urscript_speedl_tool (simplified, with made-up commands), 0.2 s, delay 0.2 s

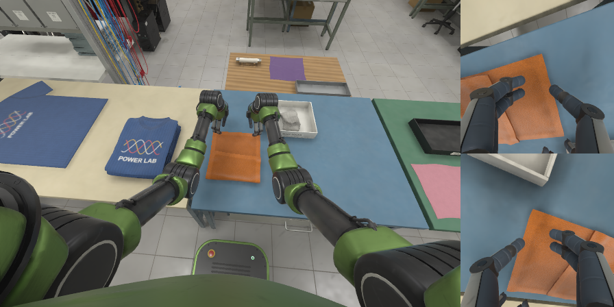R 120 738 594, 1 100 -8, 35 -8 -93, 39, tips 0 -29 146, 12 28 147, -12 28 147. L -50 738 608, -2 100 -8, 45 8 89, 38, tips 0 28 145, 12 -27 146, -12 -27 147. Base. Camera 1601, 0 85 52, 100 0 0

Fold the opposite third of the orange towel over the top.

right: speedl(in_tool([0.000, 0.000, 0.000, 0.00, 0.00, 0.00]), a=5)
right: rq_move(176)
right: set_thumb([0.000, 0.000, 0.000])
right: set_index([0.000, 0.000, 0.000])
right: set_middle([0.000, 0.000, 0.000])
left: speedl(in_tool([0.000, 0.000, 0.000, 0.00, 0.00, 0.00]), a=5)
left: rq_move(178)
left: set_thumb([0.000, 0.000, 0.000])
left: set_index([0.000, 0.000, 0.000])
left: set_middle([0.000, 0.000, 0.000])
set_base([0.000, 0.000, 0.00])
